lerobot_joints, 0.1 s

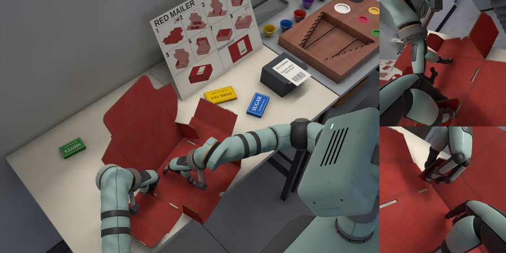R joints 59 22 -53 96 54 -92 75, 520 30 9, 1 1 -100, 92 40 2, 63, tips 13 -13 101, 11 89 103, 5 37 62. L joints 55 40 -33 85 112 -92 -29, 538 128 39, 9 -1 -100, 4 100 -1, 0, tips 16 -31 104, 18 -41 105, 2 -40 103. Torso joints 212. Base. Camera 34 432 1116, 44 -41 -80, -69 -72 -1
{"right_j1.pos": 59.1, "right_j2.pos": 22.1, "right_j3.pos": -52.7, "right_j4.pos": 96.0, "right_j5.pos": 53.5, "right_j6.pos": -91.5, "right_j7.pos": 74.8, "right_grip.pos": 79, "right_thumb_x.pos": 12.7, "right_thumb_y.pos": -12.9, "right_thumb_z.pos": 101.0, "right_index_x.pos": 11.1, "right_index_y.pos": 89.3, "right_index_z.pos": 102.9, "right_middle_x.pos": 5.3, "right_middle_y.pos": 36.8, "right_middle_z.pos": 62.1, "left_j1.pos": 54.9, "left_j2.pos": 40.2, "left_j3.pos": -33.1, "left_j4.pos": 84.7, "left_j5.pos": 112.0, "left_j6.pos": -92.2, "left_j7.pos": -28.6, "left_grip.pos": 0, "left_thumb_x.pos": 15.5, "left_thumb_y.pos": -31.2, "left_thumb_z.pos": 104.4, "left_index_x.pos": 17.7, "left_index_y.pos": -40.8, "left_index_z.pos": 105.0, "left_middle_x.pos": 2.1, "left_middle_y.pos": -39.7, "left_middle_z.pos": 103.4, "t1.pos": 211.6, "forward.pos": 0.0, "left.pos": 0.0, "turn_left.pos": 0.0}

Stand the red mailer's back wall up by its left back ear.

{"right_j1.pos": 59.1, "right_j2.pos": 21.8, "right_j3.pos": -53.0, "right_j4.pos": 94.8, "right_j5.pos": 54.0, "right_j6.pos": -91.4, "right_j7.pos": 74.5, "right_grip.pos": 74, "right_thumb_x.pos": 14.3, "right_thumb_y.pos": -13.7, "right_thumb_z.pos": 101.2, "right_index_x.pos": 11.6, "right_index_y.pos": 78.9, "right_index_z.pos": 105.9, "right_middle_x.pos": 5.4, "right_middle_y.pos": 36.7, "right_middle_z.pos": 61.7, "left_j1.pos": 54.0, "left_j2.pos": 39.0, "left_j3.pos": -33.2, "left_j4.pos": 82.5, "left_j5.pos": 110.8, "left_j6.pos": -91.4, "left_j7.pos": -31.0, "left_grip.pos": 0, "left_thumb_x.pos": 16.1, "left_thumb_y.pos": -55.4, "left_thumb_z.pos": 93.4, "left_index_x.pos": 16.0, "left_index_y.pos": -25.0, "left_index_z.pos": 96.5, "left_middle_x.pos": 3.7, "left_middle_y.pos": -34.0, "left_middle_z.pos": 100.7, "t1.pos": 210.6, "forward.pos": 0.1, "left.pos": -0.1, "turn_left.pos": 0.0}
